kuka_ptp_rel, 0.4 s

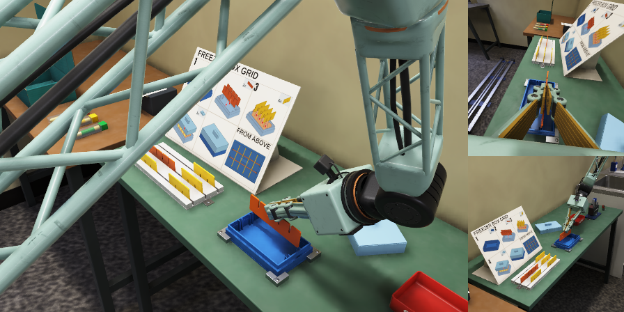R joints 2 54 101 -110 -57 29, 815 235 98, -1 79 -62, 100 1 0, 2. Torso joints 147. Base. Camera 295 -253 688, 54 65 -54, 77 -64 0

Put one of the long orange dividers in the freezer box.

PTP_REL {A1 0.17, A2 0.67, A3 -0.14, A4 0.19, A5 0.12, A6 -0.63}
GRIP(0.0)
